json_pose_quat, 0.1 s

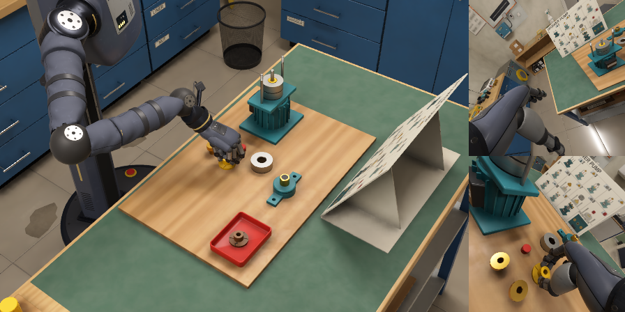R 489 -227 36, 0 0 -100, 100 9 0, 18, tips 15 29 124, 24 61 126, 7 63 125, -10 40 66, -21 39 60. L 392 328 331, 0 0 -100, -99 17 0, 96, tips 15 12 123, 21 -106 124, 4 -106 125, -13 -107 122, -28 -104 102. Base. Camera 908 -1399 1261, -23 68 -70, 96 29 -3
{"right": {"position": [0.489, -0.227, 0.036], "rotation": [0.001, 0.675, 0.738, 0.000], "gripper": 0.018, "thumb": [0.015, 0.029, 0.124], "index": [0.024, 0.061, 0.126], "middle": [0.007, 0.063, 0.125], "ring": [-0.010, 0.040, 0.066], "little": [-0.021, 0.039, 0.060]}, "left": {"position": [0.392, 0.328, 0.331], "rotation": [0.001, 0.644, -0.765, -0.002], "gripper": 0.096, "thumb": [0.015, 0.012, 0.123], "index": [0.021, -0.106, 0.124], "middle": [0.004, -0.106, 0.125], "ring": [-0.013, -0.107, 0.122], "little": [-0.028, -0.104, 0.102]}, "base": [0.000, 0.000, 0.000]}

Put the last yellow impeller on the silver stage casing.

{"right": {"gripper": 0.001, "thumb": [0.016, 0.042, 0.121], "index": [0.023, 0.057, 0.124], "middle": [0.006, 0.057, 0.123], "ring": [-0.010, 0.040, 0.063], "little": [-0.021, 0.039, 0.057]}}
